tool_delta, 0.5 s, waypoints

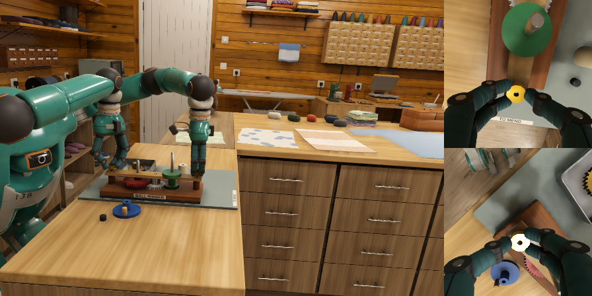R -304 324 876, -1 100 0, 62 1 78, 14, tips 0 -15 145, 12 15 146, -12 16 146. L -51 326 876, 0 100 0, -9 0 100, 14, tips 0 16 145, 12 -15 147, -12 -15 146. Base. Camera 1298, 2 28 96, 100 -6 0

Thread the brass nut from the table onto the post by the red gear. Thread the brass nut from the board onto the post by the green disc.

R500501504500500522487t500508498i500493498m500492497 L500500504500500521486t500490496i500509497m500507498 B500500500
